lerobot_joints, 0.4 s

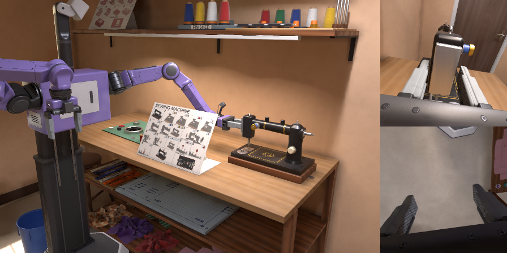R joints 151 58 49 129 -28 -101 89, 369 -210 1096, 0 0 -100, 0 100 0, 94. L joints 118 52 -13 73 141 -76 45, 607 620 984, 100 0 2, 0 -100 0, 49. Torso joints 768. Base. Camera 1400 -761 1445, -61 74 -29, 77 64 1
{"right_j1.pos": 151.1, "right_j2.pos": 58.2, "right_j3.pos": 48.9, "right_j4.pos": 129.3, "right_j5.pos": -27.8, "right_j6.pos": -101.2, "right_j7.pos": 89.5, "right_grip.pos": 100, "left_j1.pos": 117.8, "left_j2.pos": 51.7, "left_j3.pos": -13.2, "left_j4.pos": 73.2, "left_j5.pos": 141.3, "left_j6.pos": -76.4, "left_j7.pos": 45.0, "left_grip.pos": 52, "t1.pos": 768.4, "forward.pos": 0.0, "left.pos": 0.0, "turn_left.pos": 0.0}

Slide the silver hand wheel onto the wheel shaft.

{"right_j1.pos": 151.3, "right_j2.pos": 58.4, "right_j3.pos": 48.8, "right_j4.pos": 129.4, "right_j5.pos": -27.8, "right_j6.pos": -101.4, "right_j7.pos": 89.5, "right_grip.pos": 100, "left_j1.pos": 123.9, "left_j2.pos": 52.7, "left_j3.pos": -18.7, "left_j4.pos": 79.3, "left_j5.pos": 140.2, "left_j6.pos": -77.8, "left_j7.pos": 43.4, "left_grip.pos": 53, "t1.pos": 768.4, "forward.pos": -0.1, "left.pos": 0.0, "turn_left.pos": 0.0}
